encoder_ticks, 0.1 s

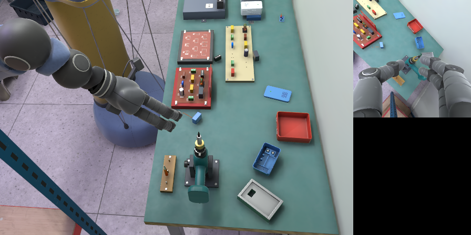R joints 45 67 -24 104 -80 2 133, 780 -470 1095, 42 45 -79, 89 -34 29, 34, tips 0 -29 177, 15 27 178, -15 27 178. Torso joints 739. Base. Camera 1123 -799 1712, -41 43 -80, 81 57 -10
2557,2814,1779,3233,1136,2072,3556,34,0,-29,177,15,27,178,-15,27,178,739,0,0,2048

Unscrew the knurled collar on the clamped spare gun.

2643,2808,1695,3213,1095,2070,3552,34,0,-29,177,15,27,178,-15,27,178,738,0,0,2048
